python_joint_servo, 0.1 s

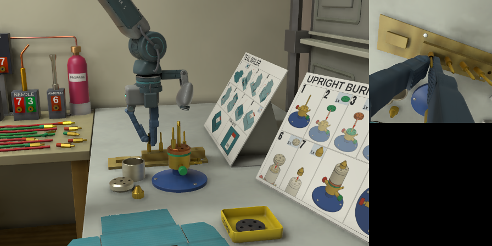R joints -1 52 91 0 37 112, 635 9 65, 0 0 -100, 93 -36 0, 3. Torso joints 229. Base. Camera 97 -1012 427, 52 82 -26, 84 -54 -1
arm.servo_j([-0.016, 0.913, 1.584, -0.003, 0.646, 1.957])
arm.gripper.move(0.003)
torso.move(0.229)
base.move(0.000, 0.000, 0.000)

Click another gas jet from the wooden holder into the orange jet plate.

arm.servo_j([-0.016, 0.892, 1.591, -0.003, 0.660, 1.958])
arm.gripper.move(0.000)
